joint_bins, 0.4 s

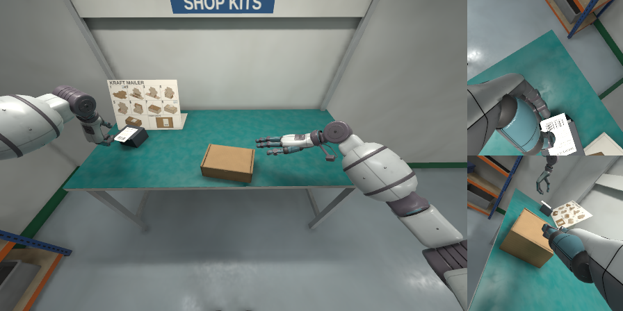R joints 47 47 -25 102 87 -64 -48, 680 -223 901, 15 21 -97, 33 91 24, 35, tips 73 128 91, 38 177 120, 6 189 126. L joints 88 68 -72 86 64 -75 -162, 790 616 967, 79 14 -60, 61 -18 77, 28, tips 21 -34 153, 30 -82 154, 6 -82 155. Torso joints 492. Base. Head 0 48. Camera 187 0 1456, 67 0 -74, 0 -100 0

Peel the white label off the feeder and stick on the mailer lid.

128 128 128 128 128 128 128 74 128 128 128 128 128 128 128 128 128 115 125 126 116 125 146 124 60 128 128 128 128 128 128 128 128 128 128 128 128 128 128 128
